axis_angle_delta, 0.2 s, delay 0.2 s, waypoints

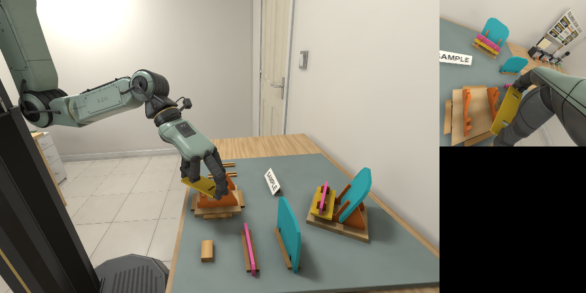R 439 -248 954, 0 -1 -100, 55 -84 1, 112, tips 19 -10 148, 30 121 150, 8 121 150, -13 52 68. Camera 381 -684 1241, 22 89 -41, 96 -27 -6

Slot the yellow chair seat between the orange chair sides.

position: 0.8 3.6 -0.5; rotation: 0.00 0.00 -1.00 38.9; gripper: 9.7; thumb: -0.1 1.9 0.4; index: 0.0 -0.9 0.2; middle: 0.0 -1.0 0.1; ring: 0.0 0.0 -0.1
